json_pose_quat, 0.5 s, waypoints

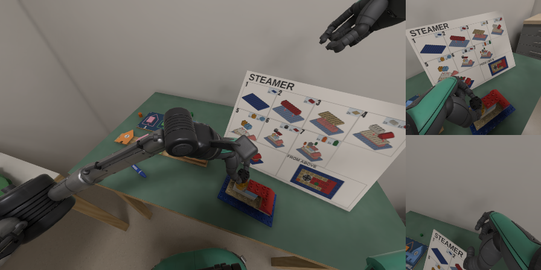R 517 -349 348, 21 45 -87, 91 -42 0, 25, tips 16 19 106, 16 75 107, 6 43 74, -10 40 66, -22 39 60. L 335 -146 108, -34 -31 -89, -68 73 1, 14, tips 15 -28 124, 15 -68 125, 6 -45 62, -10 -43 56, -22 -41 51. Base. Head -8 34. Camera 183 -12 432, 68 -11 -73, -13 -99 3
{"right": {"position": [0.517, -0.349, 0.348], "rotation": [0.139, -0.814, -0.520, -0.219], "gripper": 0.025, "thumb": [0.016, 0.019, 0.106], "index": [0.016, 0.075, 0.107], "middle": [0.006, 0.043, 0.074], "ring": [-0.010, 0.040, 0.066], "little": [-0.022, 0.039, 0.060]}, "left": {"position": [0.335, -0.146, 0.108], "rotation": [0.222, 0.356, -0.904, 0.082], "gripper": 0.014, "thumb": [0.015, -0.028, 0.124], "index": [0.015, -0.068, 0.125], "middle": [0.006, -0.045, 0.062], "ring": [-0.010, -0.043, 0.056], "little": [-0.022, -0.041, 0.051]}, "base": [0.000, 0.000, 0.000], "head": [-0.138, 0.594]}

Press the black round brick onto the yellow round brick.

{"right": {"thumb": [0.016, 0.020, 0.106], "index": [0.017, 0.075, 0.107], "middle": [0.006, 0.044, 0.074], "little": [-0.021, 0.039, 0.059]}, "left": {"position": [0.331, -0.148, 0.098], "rotation": [0.224, 0.330, -0.914, 0.076], "gripper": 0.000, "thumb": [0.016, -0.051, 0.116], "index": [0.019, -0.045, 0.117], "ring": [-0.011, -0.043, 0.056], "little": [-0.021, -0.041, 0.051]}}
